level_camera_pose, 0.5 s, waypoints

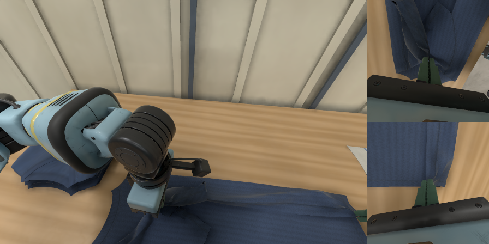R 450 455 144, -13 94 32, -21 -34 92, 2. L -54 381 153, 0 100 1, -21 1 -98, 2. Base. Head 8 43. Camera 1330, 0 68 73, 100 0 0
R613614286487594532479466592002 L487595288500600501479501402002 B500500500 E500500

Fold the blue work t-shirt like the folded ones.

R612619281481592534459461582000 L485610276500600500473500404000
